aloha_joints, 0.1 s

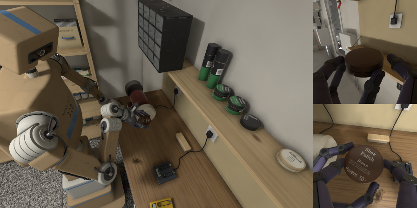R joints 30 12 -45 127 -10 -103 143, 443 -110 278, 74 6 -67, 8 -100 1, 69, tips 0 -45 146, 0 41 147. L joints 30 15 -71 95 12 -10 -58, 442 -98 264, 60 -80 0, 80 60 0, 82, tips 0 51 146, 0 -47 146. Torso joints 704. Camera 246 -656 958, 32 66 -68, 92 -38 7
[0.532, 0.259, -1.236, 1.652, 0.214, -0.166, -1.009, 0.65, 0.000, 0.051, 0.146, 0.000, -0.047, 0.146, 0.518, 0.210, -0.791, 2.210, -0.176, -1.804, 2.487, 0.54, 0.000, -0.045, 0.146, 0.000, 0.041, 0.147, 0.704]

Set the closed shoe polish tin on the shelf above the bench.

[0.511, 0.292, -1.240, 1.683, 0.221, -0.158, -1.016, 0.81, 0.000, 0.058, 0.146, 0.000, -0.060, 0.146, 0.512, 0.202, -0.778, 2.213, -0.170, -1.803, 2.461, 0.42, 0.000, -0.026, 0.144, 0.000, 0.013, 0.140, 0.704]
